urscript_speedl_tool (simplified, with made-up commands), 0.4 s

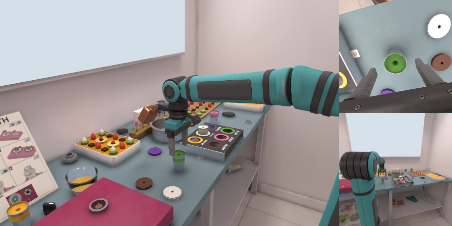R 25 422 802, 1 100 0, -53 1 -85, 82. Base. Camera 524, -1 33 94, 100 2 0

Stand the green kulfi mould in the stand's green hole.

speedl(in_tool([-0.001, -0.003, 0.002, 0.00, 0.00, 0.00]), a=5)
rq_move(65)
set_base([0.000, 0.000, 0.000])
